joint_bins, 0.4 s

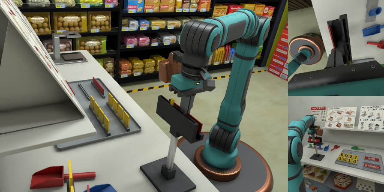R joints -5 2 85 0 92 113, 678 58 256, 0 0 -100, 95 -30 0, 2. Camera 1313 384 678, -70 -53 -48, -64 76 10

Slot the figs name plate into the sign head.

128 128 128 128 128 128 30
